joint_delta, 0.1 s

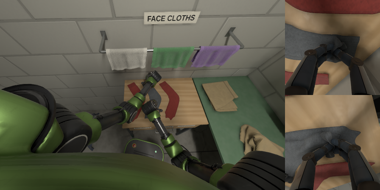R joints -44 -2 104 -33 -79 -123, 417 20 824, 0 1 -100, -97 24 0, 0, tips 0 -7 145, 12 5 146, -12 5 146. L joints -19 27 64 -35 -73 -115, 655 90 823, -1 0 -100, 75 66 -1, 0, tips 0 9 145, 12 -5 147, -12 -3 146. Torso joints 648. Base. Head 14 60. Camera 98 16 1637, 48 12 -87, 24 -97 0

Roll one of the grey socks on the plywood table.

R498500497496501501500t500525484i500480489m500480490 L500500497499502502501t500473484i500521488m500521488 B500500500
